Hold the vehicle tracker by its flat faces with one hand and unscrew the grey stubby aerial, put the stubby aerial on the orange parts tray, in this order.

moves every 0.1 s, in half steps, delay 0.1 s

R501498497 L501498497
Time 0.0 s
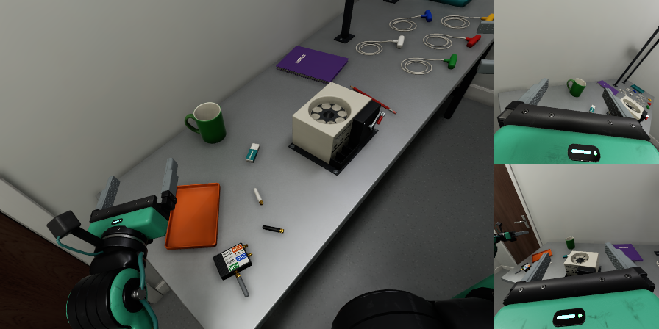C551 R591578368409508541541497591110e670657317 L441596328494508600597478507110e472659215

R499498496504498499500 L504500494499504503500
R494500494510496499500 L507504489496512506500
R487502492518492496500 L511510483491520510500
R480504490523488494460 L514516478488526513460
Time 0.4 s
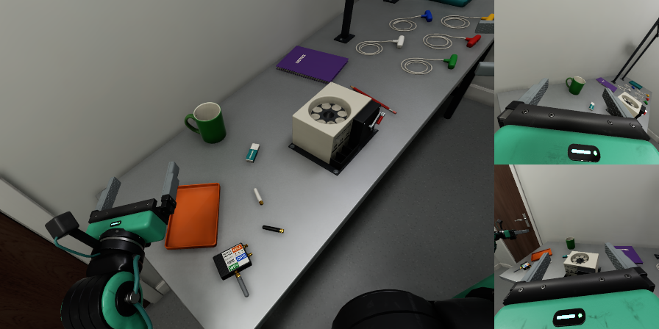C551 R590578368408507539539492592110e670657317 L442597326500510600598481502110e472658214

R477504489527488493460 L515518476486530513460
R475506490527486493460 L514520474486532515462
R475506488527486493472 L515518471486532515500
R477504489529486492500 L515518471486532515500
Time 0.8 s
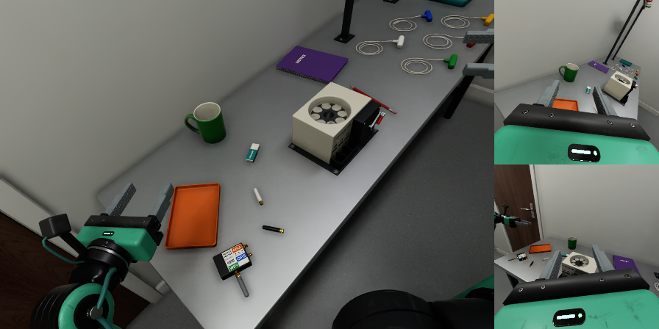C551 R584579366405506531529473592053e671657317 L444602321519520596598491482068e469654211

R477504489529486492500 L514518472486532513500
R476506487529486492500 L514520472486532513500
R475506488529486492500 L515520471486534515500
R475506488529486492500 L515520469486532515500
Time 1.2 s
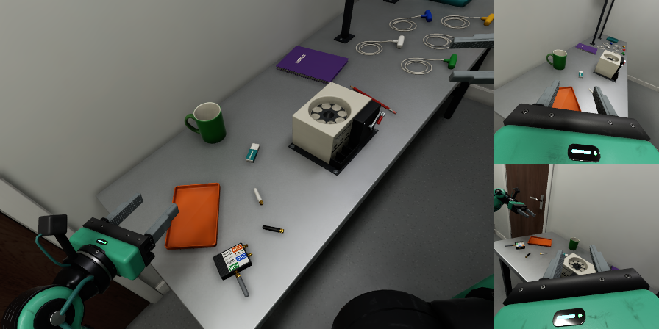C551 R578581364403506523517452586052e671655319 L447606316538532587592498461068e464649209

R476506487527486493500e489494510 L513520470486532515500
R476506487527486493500 L512520468486532513500
R475508490529486492500 L510518469486532513500
R477508489529486492500 L510520469484532516500
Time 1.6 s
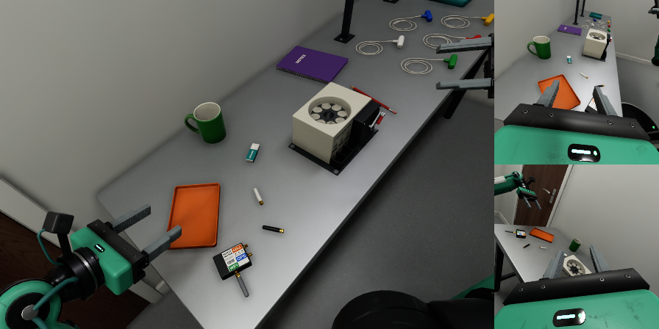C551 R573582362401508514506435576052e669654321 L449611309553545572580502440068e459644208

R477506489529486492500 L513520470484532516500
R477506489527486493500 L512520468486532515500
R476508487527486493500 L510518467486532515500e475458490
R476506487529486492500 L510518467486532515500e473444478
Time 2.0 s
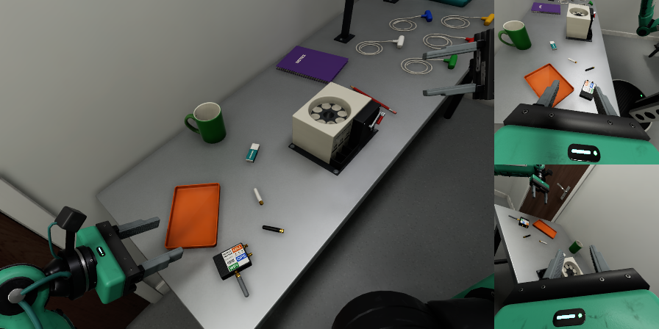C551 R567585360401512506494421561052e668651324 L451615303562558554564503423068e455638208

R476506487529488492500 L515532471486530513500e479450477
R477508489529488492500 L524554479486528513500e491474486
R478508491526488491500 L532570493491520510500e506498492
R480506492525488491500 L536576507496510506500
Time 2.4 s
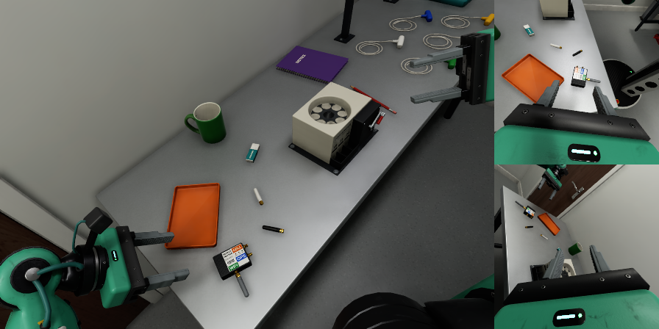C551 R562586358402518500484411542052e666649327 L454624298565568534546500411068e451630204

R484504491520490495500 L536570513499504503500
R489504491516492497500 L532558512
R492502494511494496500 L522538507
R497500497 L510516503
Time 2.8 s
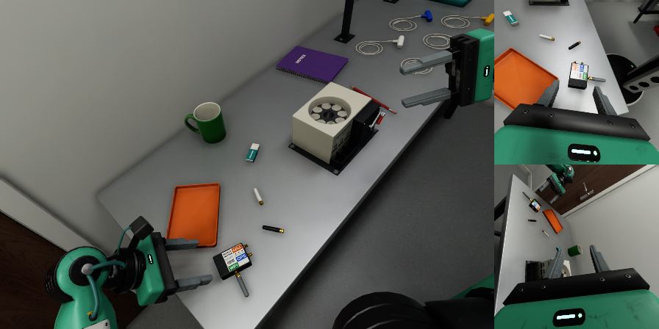C551 R558588357403522496477407528052e665646330 L461639300565570531543500410068e455633202

hold
hold
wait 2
R503498497
R505496496 L501496496
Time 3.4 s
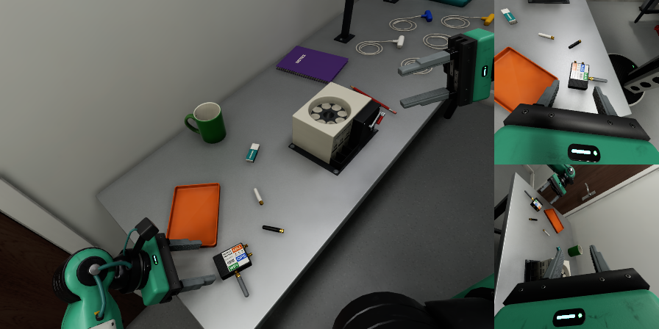C551 R558588357403523496476407527052e665645330 L462640301565570531543500410068e455634202

hold
L503496497
hold
L502498499
L504502499
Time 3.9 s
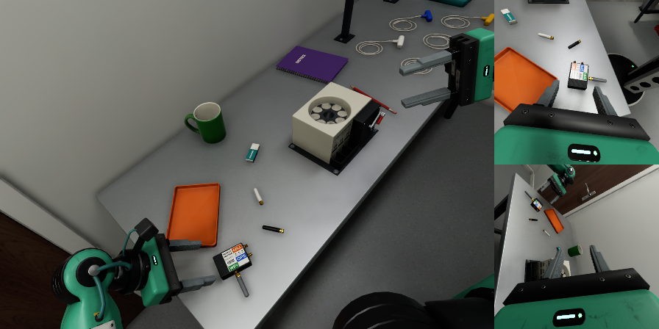C551 R558588357403523496476407527052e665645331 L462639300565570531543500410068e456634202

R501498497 L513518500
L522534503
L527542503
L527542505500500500496
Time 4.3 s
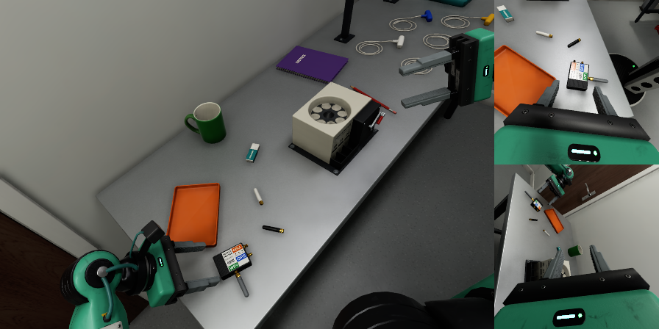C551 R558588357403523496476407527052e665645331 L464643301565570531543500410068e457635201

L523536507
L517526507
L511512502
hold
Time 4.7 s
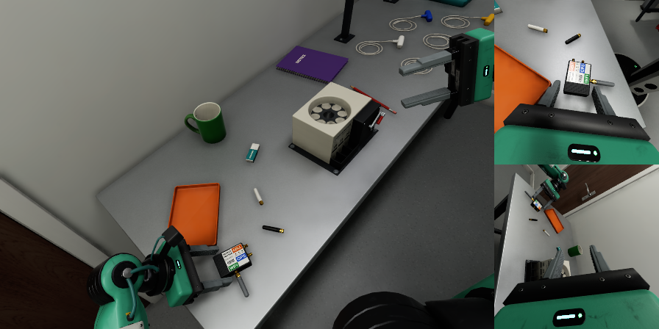C551 R558588357403523496476407527052e665645331 L468651302565569531543500410064e460638200

hold
L502498499500500500460
L502498499500500500460
L500498500500500500460
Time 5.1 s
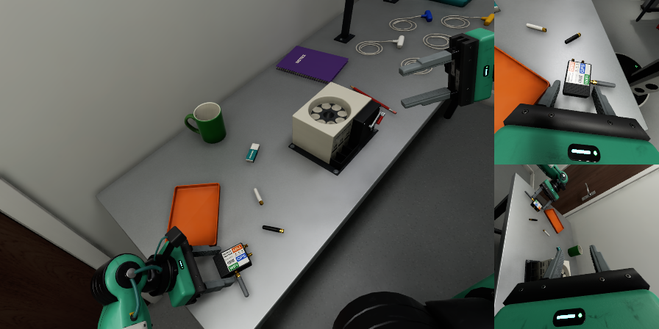C551 R558587357403523496476407527052e665645331 L469652302565570531543500410060e460638200

L499496498500500500490
L501496497500500500490
L501498497500500500490
hold
L502498499
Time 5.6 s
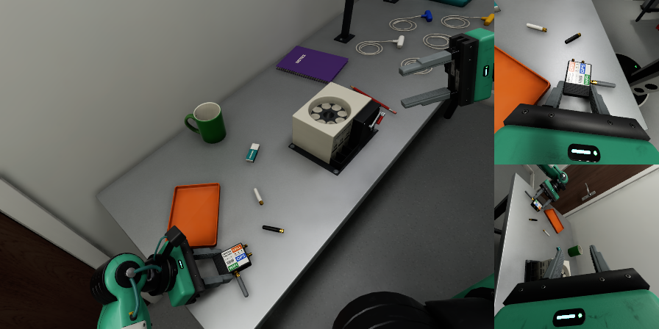C551 R558587357403523496476407527052e665645331 L469652302565570531543500410049e460638200

hold
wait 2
R497500497508496499500 L501472497
R489504493516492497500 L504446499e482484504
R482506491521490495500 L510422505502500499500e471478514
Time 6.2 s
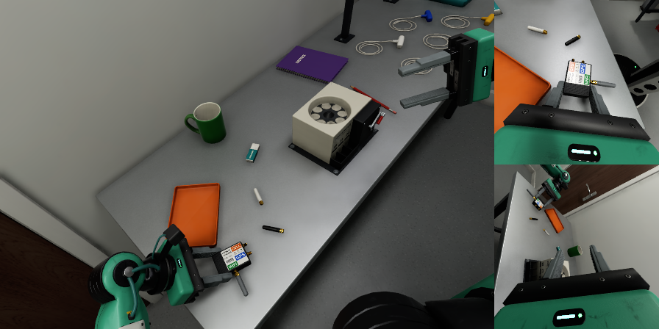C551 R557588357403524495475406523052e665645331 L469648302565570531543500410049e460638201

R478508491525488493500 L520412514503504497500e463480528
R476510491529486492500 L538418536506508492500e454484545
R474510492529486492500 L557432554508510487500
R464518489529486492500 L567446566510512486500
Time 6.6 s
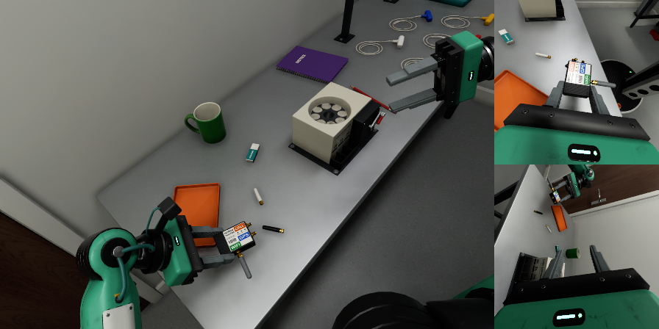C551 R552590355405531491469405503052e662641334 L474632308568566530540500408049e452633206

R451522487527488493500 L573452570510512486500
R442528486517492494500e457498504 L573456570510512486500
R441532489508496497500 L573456570509512484500
R448530491 L571456571511512483500
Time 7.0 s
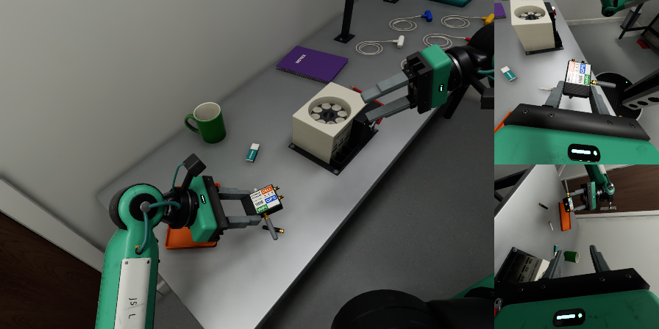C551 R541596353408537489465408486052e656639336 L489623323577557527531502405049e442630221

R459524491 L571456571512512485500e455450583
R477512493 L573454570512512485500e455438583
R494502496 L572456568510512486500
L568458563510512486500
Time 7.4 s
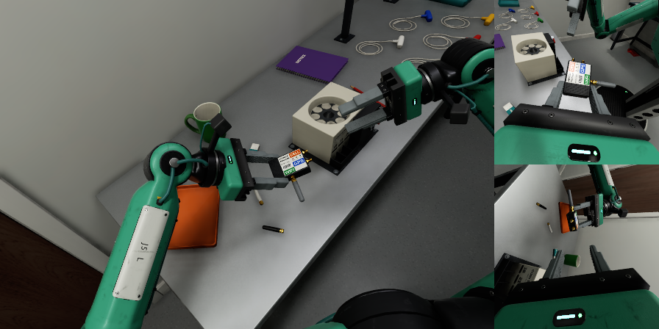C551 R533600352408537489465408486052e650641335 L504614337585547523523506403049e433619238

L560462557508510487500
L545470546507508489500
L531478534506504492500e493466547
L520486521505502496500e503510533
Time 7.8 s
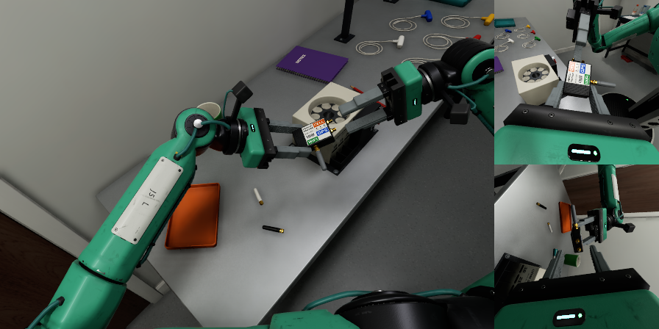C551 R534600352408537489465408486052e650641335 L515607348590539518516508402049e426600254

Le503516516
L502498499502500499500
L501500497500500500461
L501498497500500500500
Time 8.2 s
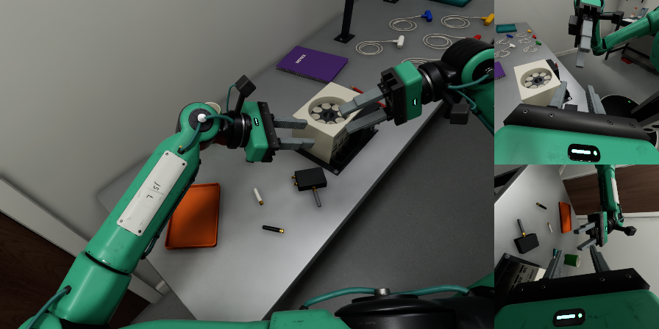C551 R534600352408537489465408486052e650641335 L517606350591537518516510402039e427601258

hold
L501498497
L499510498499500504540
L494534502495500510540
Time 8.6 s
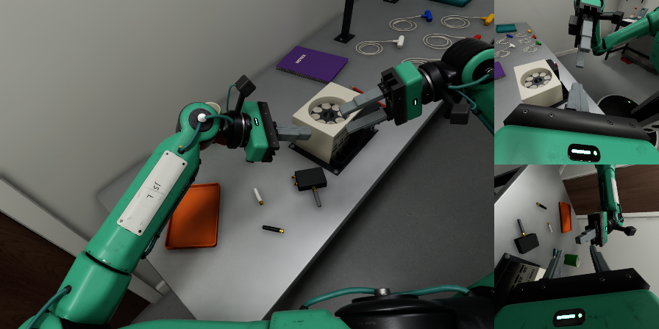C551 R534600352408537489465408486052e650641335 L517606350591538518516510402000e427601258

L487562506491502518540
L481586511490502525540
L478598510487502530500
L478598510488502532500
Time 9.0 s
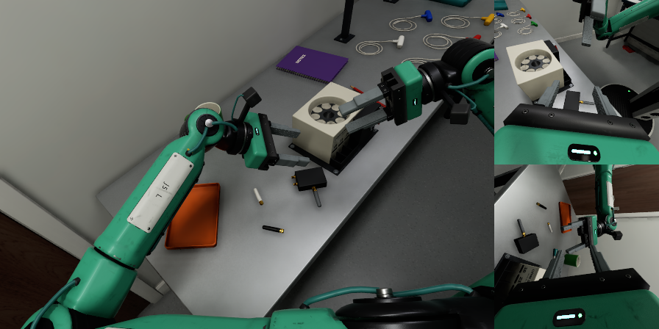C551 R534600352408537489465408486052e650641335 L514621352585551514513506401068e427603260

L482586508489504529500
L484572508491502522500
L489550504494500515500
L496524499497500510500
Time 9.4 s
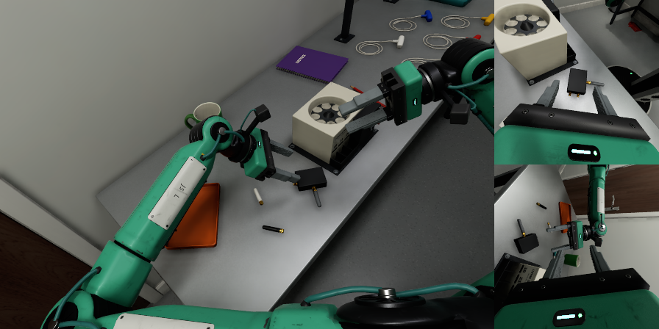C551 R534600352408537489465408486052e650641335 L510639354575566508511500401068e429609266

hold
hold
hold
L509514497
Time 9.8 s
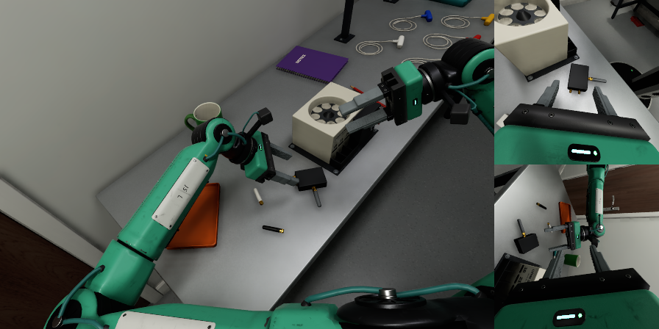C551 R534600352408537489465408486052e650641335 L510641354573568508510500401068e430610266

L520532495
L528542495501498497500
L528542495502498499496
L526536495
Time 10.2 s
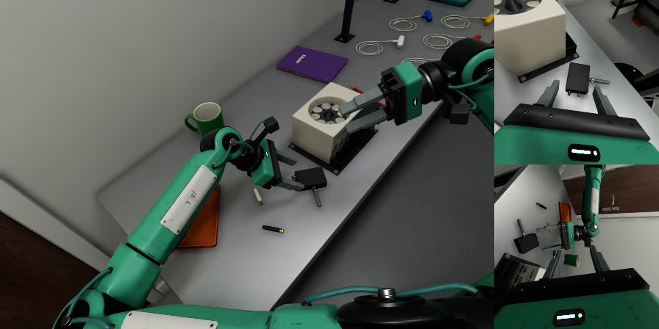C551 R534600352408537489465408486052e650641335 L513647354573568508511500401068e431613266

L521526499500500500500
L513514500
hold
hold
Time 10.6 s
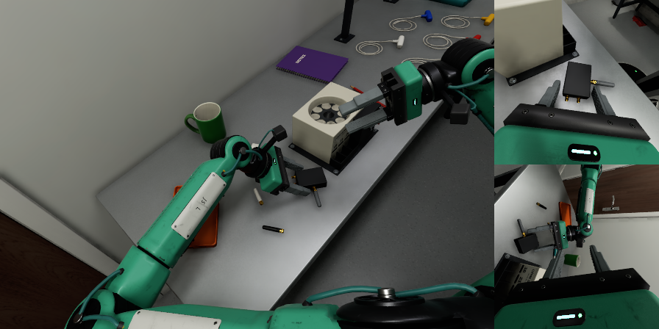C551 R534600352408537489465408486052e650641335 L517652353573568508511500401064e432617267

L501498497500500500460
L502498499500500500460
L502498499500500500460
L502498499500500500490
L501498497500500500490
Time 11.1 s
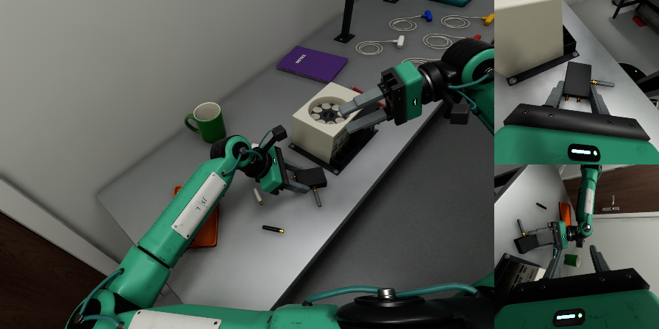C551 R534600352408537489465408486052e650641335 L517652353573568508511500401049e432617267

L501498497501500502490
hold
L502498499500500500500
hold
hold
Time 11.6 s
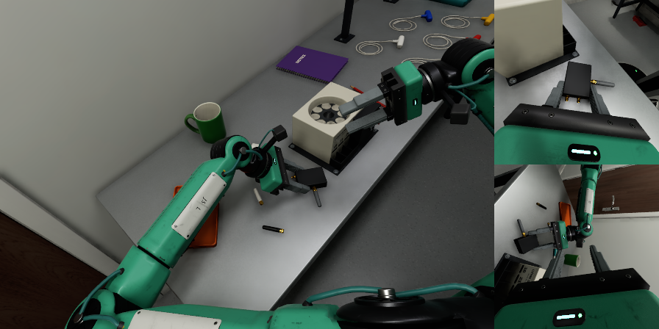C551 R534600352408537489465408486052e650641335 L517652353573568508511500401049e432617267

hold
R519490500 L501470497
R537480504 L501438497
R551474506498500501500 L503408497503500497500
R546478503 L506394492505500490500
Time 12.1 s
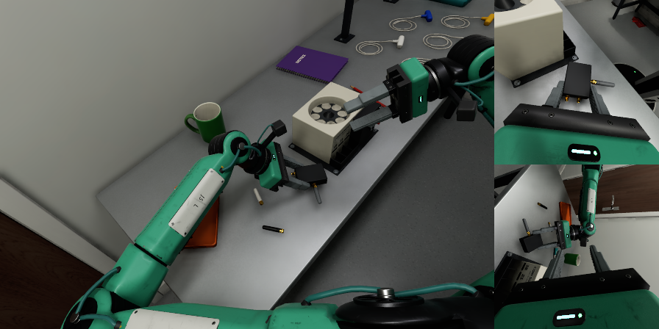C551 R537598353408537489464408486052e652640336 L517646354573568509511500401049e431615268

R508498499 L505384490507498478500
R470516493 L506388487510498469500
R454524490 L506398487513498466500
R461522492 L506408487512498468500
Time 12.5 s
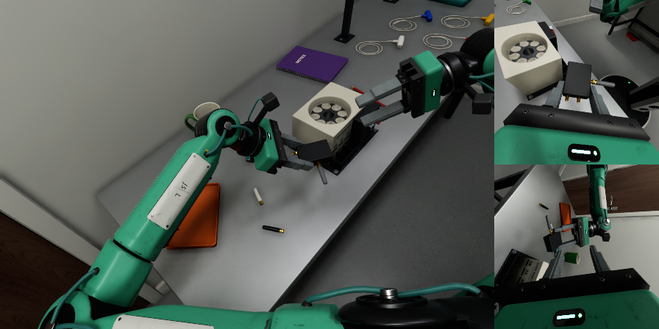C551 R539598353408537488465407487052e654640336 L517624352581557513513504401049e429607265

R482512496 L507424489510500473500
L506442492507500478500
L502468495504500486500
L501488497502500495500
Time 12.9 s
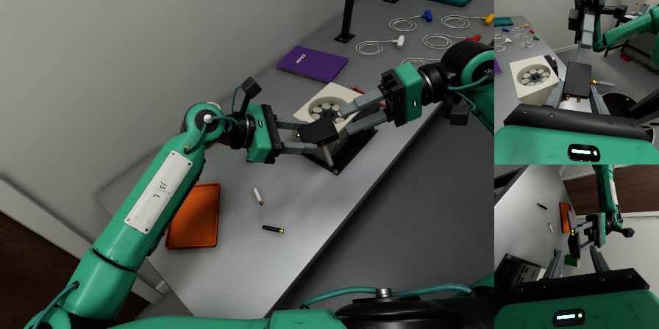C551 R534601352408537488465407487052e651641335 L518608351591539517515508401049e427603260

hold
hold
R483500500499500503500e479506495
R462506500e464508493
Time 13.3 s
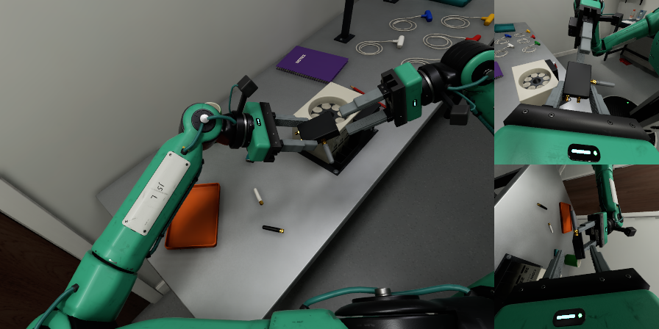C551 R534601352408537488465407487052e651641335 L518607351591537517515509402049e427604259

R451512498499500503500
R451514494499502503486 L501498497
R459514493
R470510493
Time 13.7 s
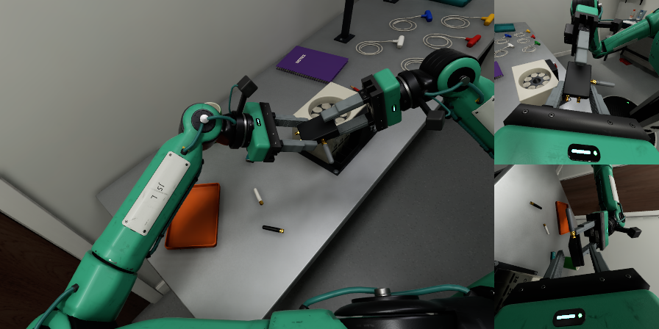C551 R525603352407535488466407488039e643642334 L518607351591537517515508402049e427604259

R483504495
hold
hold
R504498499500500500462
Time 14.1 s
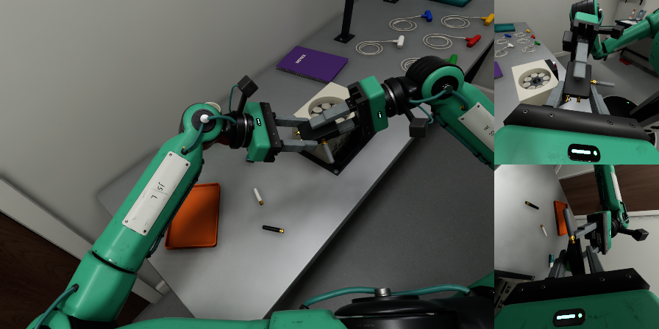C551 R520605352407535489466407488038e640642333 L518607351591537517515508402049e427604259

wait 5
L501498497500500500523
hold
hold
hold
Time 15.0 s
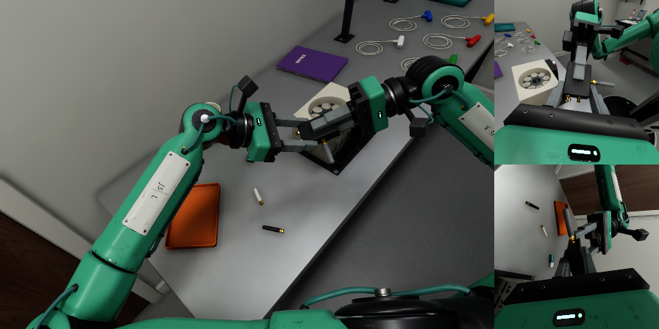C551 R520605352407535488466407488022e640642333 L518607350591537517515508402049e427604259

hold
hold
hold
hold
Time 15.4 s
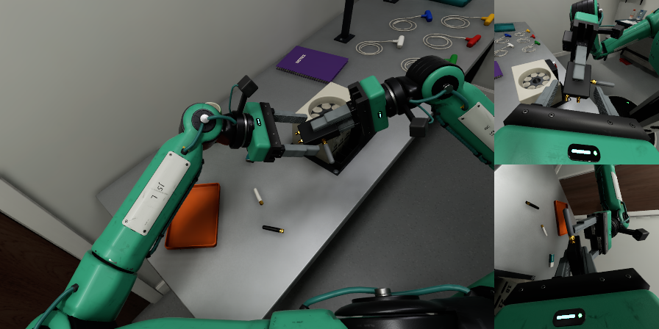C551 R520605352407535489466407488022e640642333 L518607350591537517515508402072e427604259

L492494494
L476486491
L457476487503500501500
L443470482506502504500
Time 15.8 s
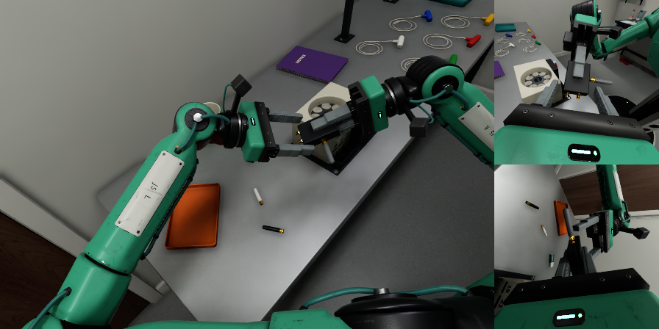C551 R520605352407535488466407488022e640642333 L515605350591537517515508402072e427602258

R502498499497502499500 L448468478511504509500
R504500501490508497500 L467472480518506515500
R506500500483516495500 L490476482523506517500
R509500501477522495500 L503478484526508519500
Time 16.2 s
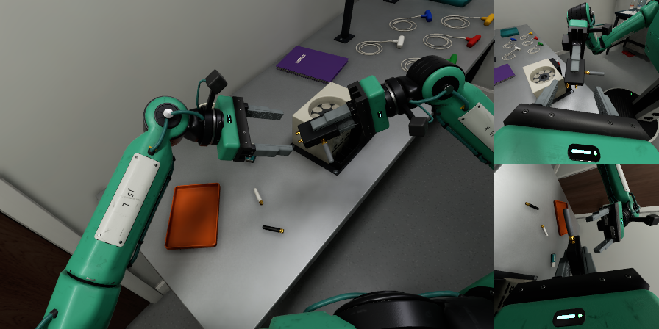C551 R520605352407536491465407494022e641642333 L505599346589542519512519403072e427604253

R509498501475526494500e492510490 L507480483526508519500
R510500503472528493500e489510491 L507482485524508519500
R509500501472526493500e487508492 L507482485524508519460
R509502501472526493500 L507480485526508519500
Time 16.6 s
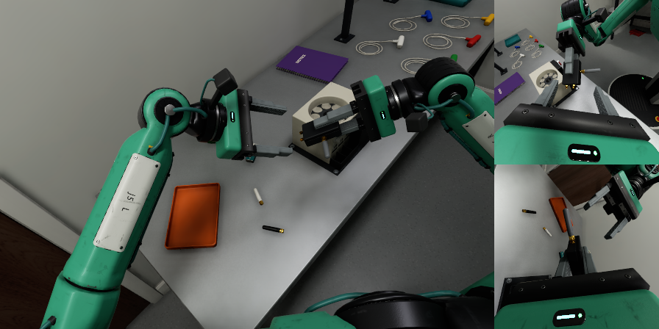C551 R522606353408539501461410518022e640644332 L506596344584550522502537407071e427605252

R509500501472526493500 L506480485526506519500
R509500501472526493500 L506480485524506519500
R509500501472526493500 L508480487524508519500
R511500501472528493500 L508480487526508519500
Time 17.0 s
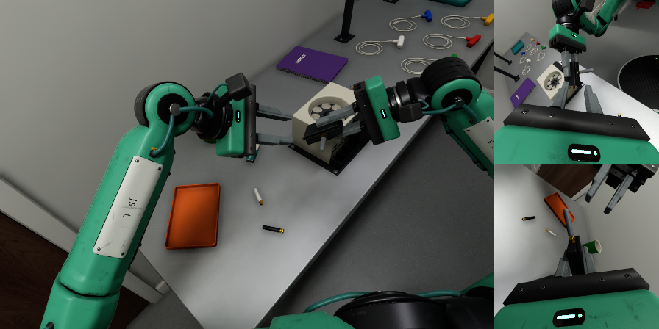C551 R523606354411545509463418544022e637645331 L507592341578556528492553416032e427605253

R511500501472528493500 L506482487526508519500
R511502501472526493500 L506480487524508519500
R511502501472526493500e475500494 L511486490524508519500e496484499
R511502501472526493500e472500493 L516494497523506517500
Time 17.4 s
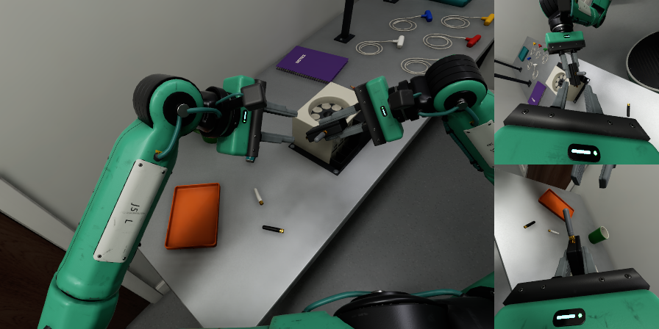C551 R525607354416552516470431566022e634645330 L508588339572561534479566428032e427604254

R510500499474526492500e473496495 L520504504522506516500
R511500501474524492500e485488505 L523512511520506514500
R511502501477522493500e501480516 L524520515515506514500
R508502499481518494500e507480519 L522520516514504510500
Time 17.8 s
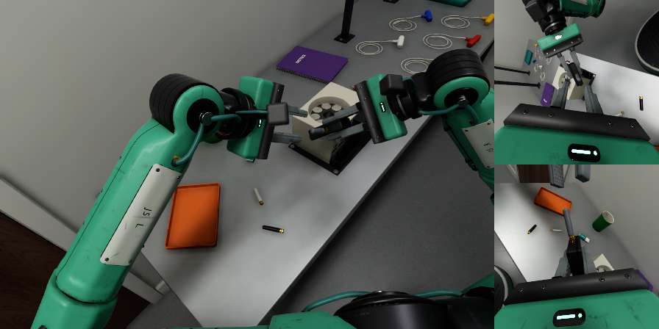C551 R527608354422560520481447583022e629645329 L512590340567563540468573440032e426601253

R506500498488512496500e501488510 L516512509509502507500
L509504501
hold
hold
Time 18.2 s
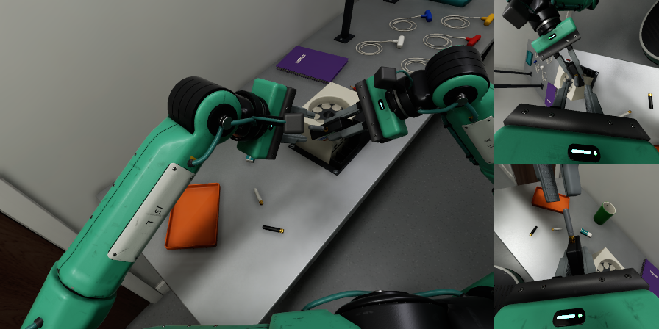C551 R528608354425563521486454588022e630642332 L515593342565564542464574444032e426596254

hold
L511510507502500499500
L520520516
L530528519502500499500
L532526519502500499490
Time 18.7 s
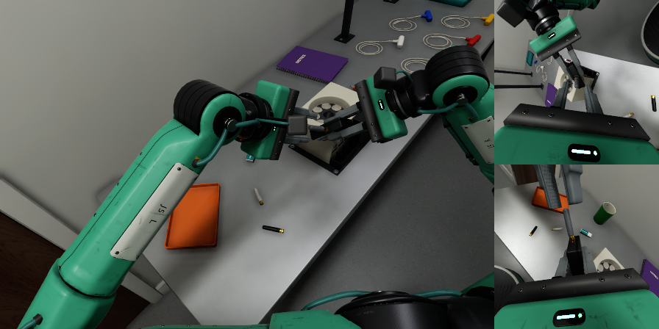C551 R528608354425563521486454588022e630642332 L516595344565563543464575444032e425593254

L529522515
L521516512
L513508506
hold
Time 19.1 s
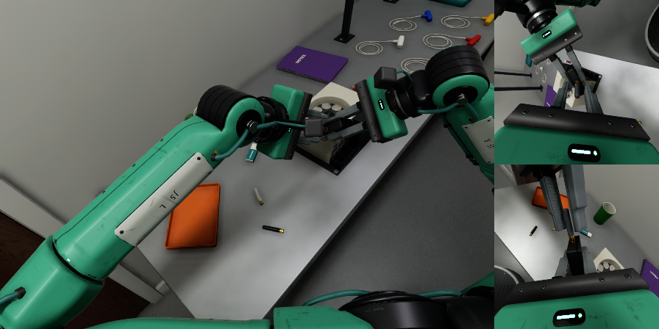C551 R528608354425563521486454588022e630642332 L522600348565563543464575445032e425578256

L501498497
L501498497500500500478
hold
hold
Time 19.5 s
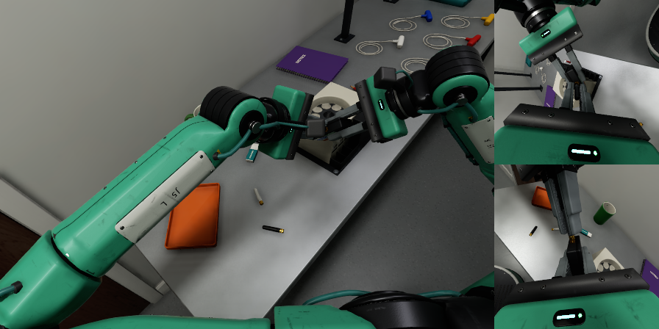C551 R528608355425563521486454588022e630642332 L522601348565562543465575445009e425577256

hold
hold
hold
L501498497472472480500
L501498497444446460500
